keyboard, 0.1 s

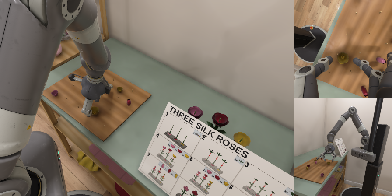R -213 696 581, -20 98 7, 26 -1 96, 62, tips 0 -44 176, 30 124 157, 0 42 178, -30 125 157. Camera 764, 2 74 67, 100 -3 0

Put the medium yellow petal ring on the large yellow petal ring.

> a1 f7 x8 thumb 0 3 0 middle 0 -3 0
